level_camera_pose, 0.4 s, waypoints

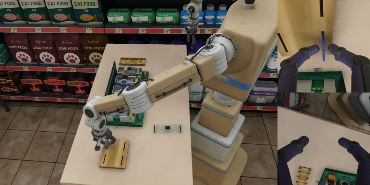R 264 874 1227, 0 100 0, 15 0 -99, 54, tips 0 -36 146, 0 35 146. L -218 1008 631, 2 98 18, -99 0 11, 15, tips 0 16 146, 0 -16 146. Base. Camera 1051, -4 72 69, 100 6 0
R566718557500600500515500401054t500500500i500500500 L445752408502598518401500511015t500500500i500500500 B500500500

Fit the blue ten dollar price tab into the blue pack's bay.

R566718557500600500515499401054i500501500 L445752408502598518401500511005t500495500i500505500
